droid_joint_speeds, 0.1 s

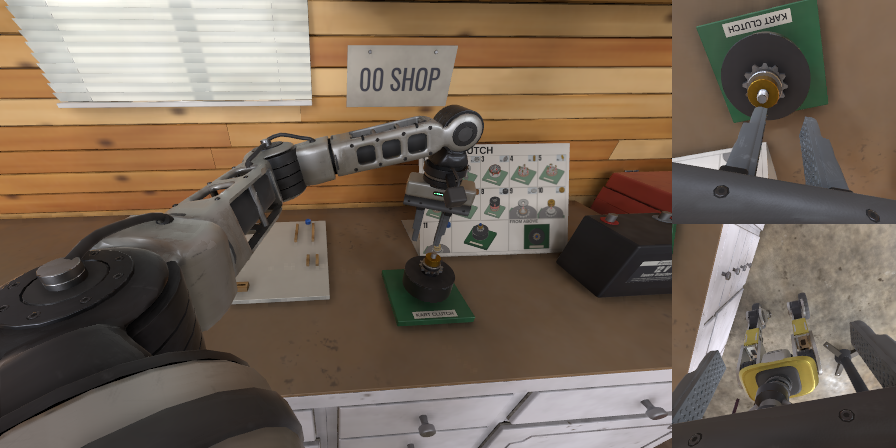R joints 136 28 -85 90 -46 114 -107, 325 -104 433, 0 0 -100, 0 -100 0, 110. L joints 86 46 -74 85 85 -104 -113, 502 268 159, 0 2 -100, -48 88 2, 30. Torso joints 463. Base. Head 50 33. Camera 97 68 456, 54 64 -54, 77 -64 0

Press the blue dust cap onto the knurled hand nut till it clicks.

[0.00, 0.02, 0.00, 0.01, 0.00, 0.00, -0.01, 0.00, 0.00, 0.35, -0.02, -0.13, -0.25, -0.14, 0.32, 0.72, 0.000, 0.000, 0.000, 0.00, 0.00, 0.00]
